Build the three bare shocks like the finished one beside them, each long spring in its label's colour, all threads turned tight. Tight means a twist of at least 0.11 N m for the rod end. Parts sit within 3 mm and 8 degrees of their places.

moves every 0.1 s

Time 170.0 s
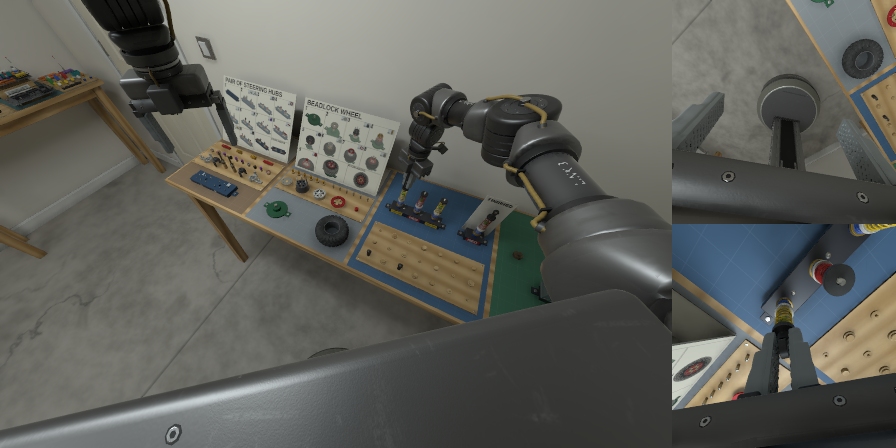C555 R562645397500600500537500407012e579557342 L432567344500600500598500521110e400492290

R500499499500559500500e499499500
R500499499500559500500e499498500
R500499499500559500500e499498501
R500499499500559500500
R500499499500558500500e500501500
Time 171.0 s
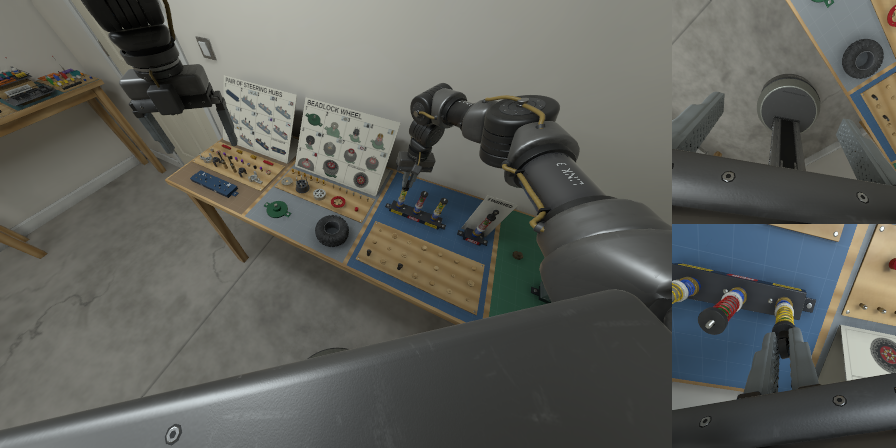C555 R562645397500600500401500515012e579557342 L432567344500600500598500521110e400492291

R500499500500559500500
R500499500500558500500
R500499500500546500500
R500499500500524500500
hold
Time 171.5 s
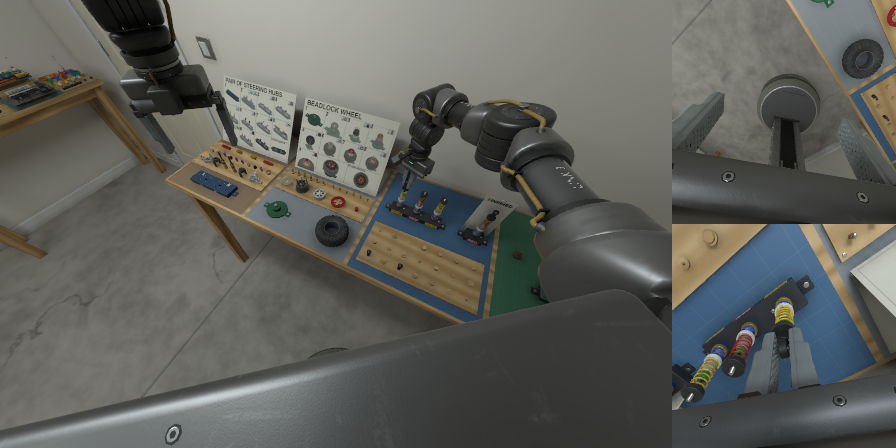C555 R562646397500600500437500577012e578560342 L432567344500600500598500521110e400492291

hold
hold
hold
R500498500
hold
hold
R500498500500500500512
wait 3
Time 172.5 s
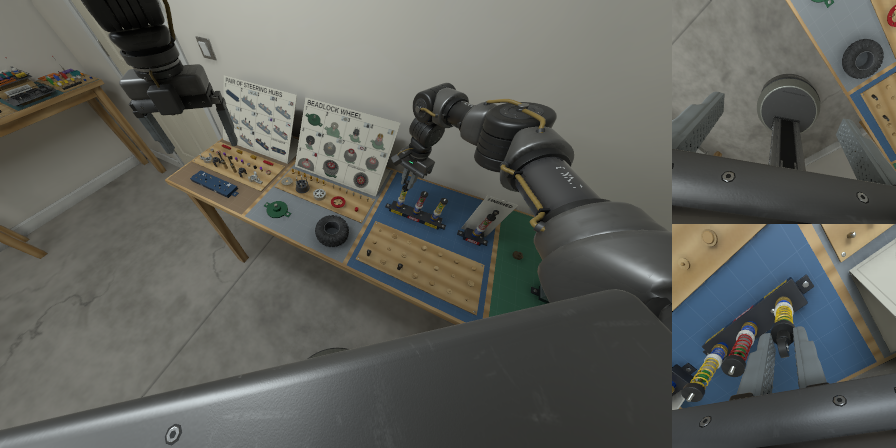C555 R562645397500600500436500577024e578559342 L432567344500600500598500521110e400492291

hold
R500500499
R500500499500488500500e503495499
R501500500500467500500
R500500500500451500500
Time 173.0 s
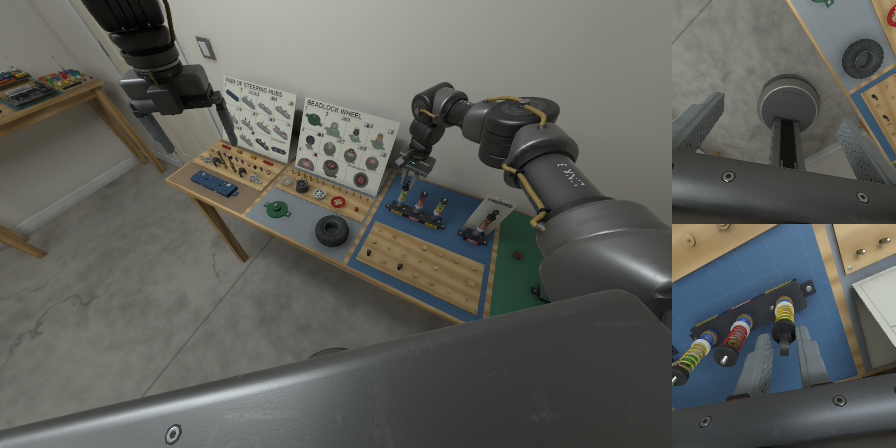C555 R562645397500600499417500555024e579558342 L432567344500600500598500521110e400492291

R499500499500446500500
R499499499500444500500
R500499500500444500500e500488500
R501500500500444500500
R501500500500445500500
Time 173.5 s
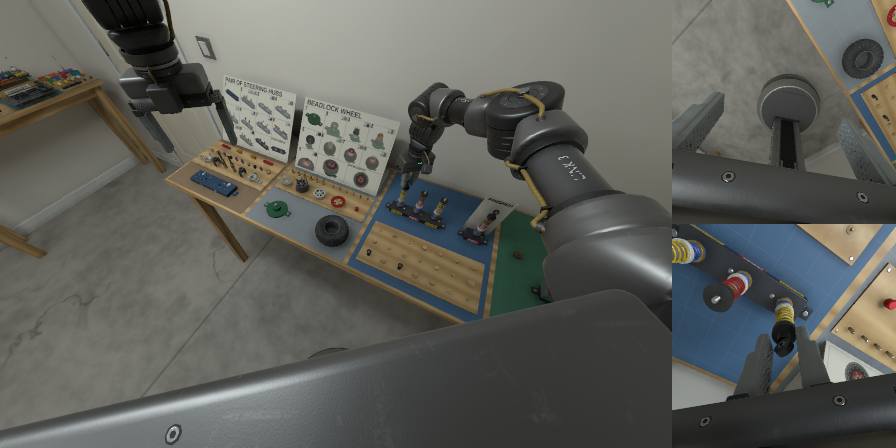C555 R562645397500600500408500461024e579553342 L432567344500600500598500521110e401492291

R500500500500445500500
R499500499500444500500
R500499500500444500500
R500499500500444500500e500500500
R500500500500445500500
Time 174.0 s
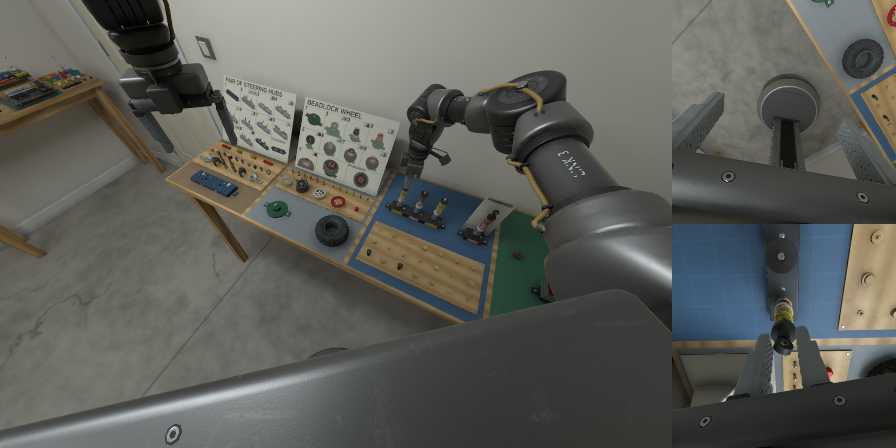C555 R562645397500600500483500402024e578550343 L432567344500600500598500521110e401492291

R501500500500445500500e501501500
R500500500500444500500e501501500
R500500500500445500500
R500497500500452500500e501498500
R500491500500465500500
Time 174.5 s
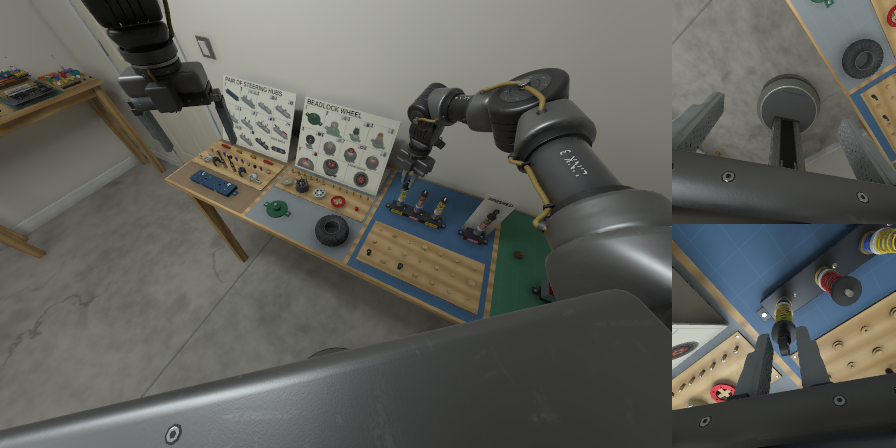C555 R562643397500600500568500426024e578549343 L432567344500600500598500521110e401492290

R500491499500481500500
R500494499500492500500
hold
R500500500
hold
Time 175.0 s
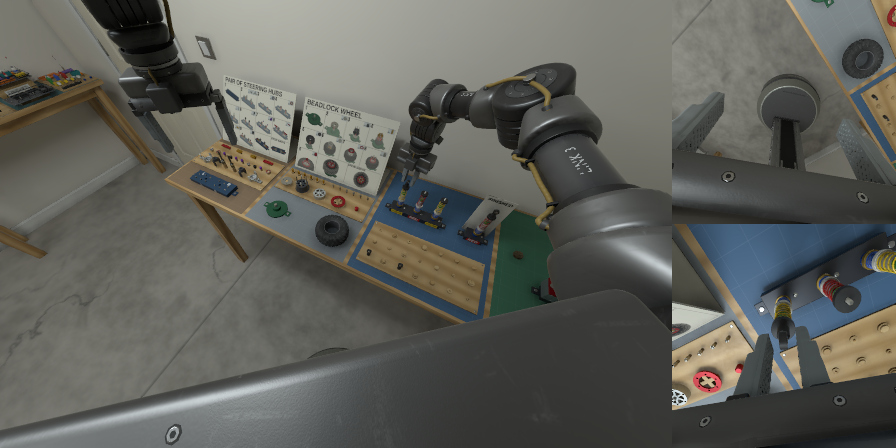C555 R562642397500600500576500435024e579547342 L432567344500600500598500521110e401492291

R500500500500500500476
hold
hold
hold
hold
hold
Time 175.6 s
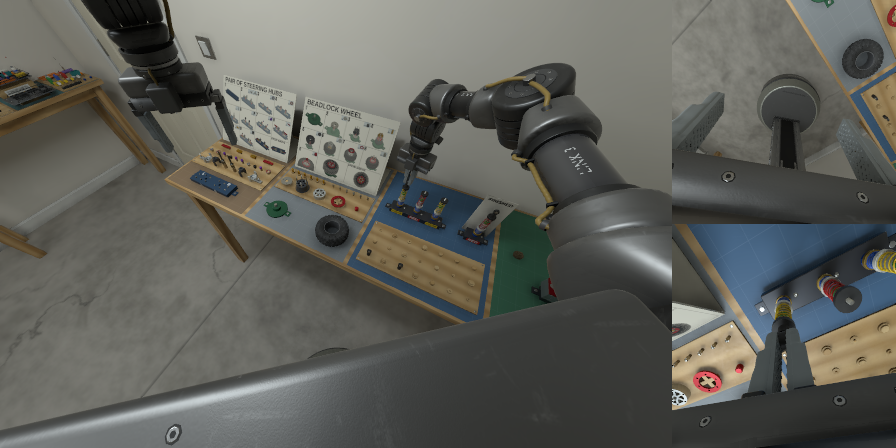C555 R562642397500600500576500435007e579547342 L432567344500600500598500521110e401492290

hold
hold
R500500500500510500500
R500500500500528500500
R500500500500542500500
R500500500500546500500
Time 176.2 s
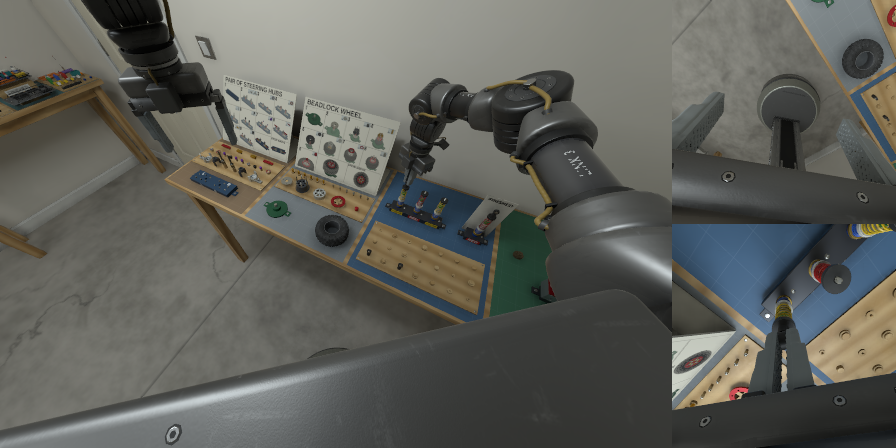C555 R562642397501600500542500409007e579549342 L432567344500600500598500521110e401492290

R500500500500546500500
R500500500500547500500
R500500499500547500500
R500500499500547500500e500504499
R500500499500544500500
